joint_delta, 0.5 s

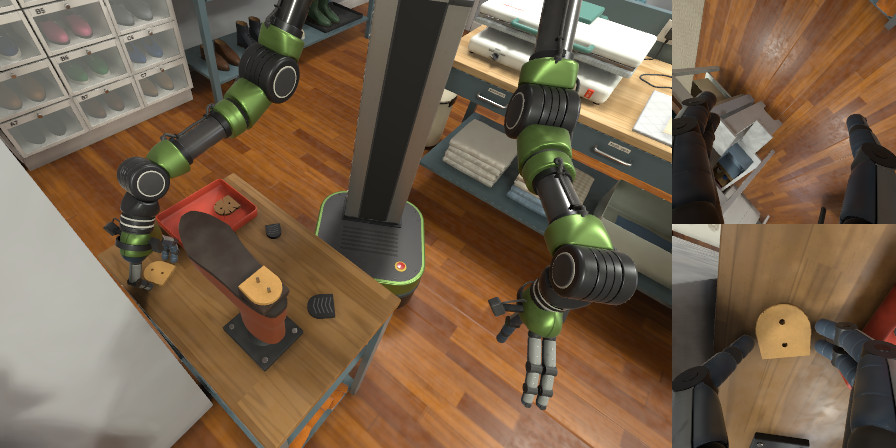R joints 32 26 56 19 -46 149, 597 -517 17, -1 0 -100, -98 18 1, 61, tips 0 -39 145, 12 39 147, -12 39 147. L joints 0 37 56 0 -104 0, 726 221 122, 48 0 -88, -88 0 -48, 126, tips 0 75 145, 12 -74 147, -12 -74 147. Torso joints 648. Base. Camera 979 -114 743, -63 -3 -77, -13 99 7

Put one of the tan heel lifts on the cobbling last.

R500502490503507496490t500505500i500495500m500495500 L500501498500500500500 B500500500
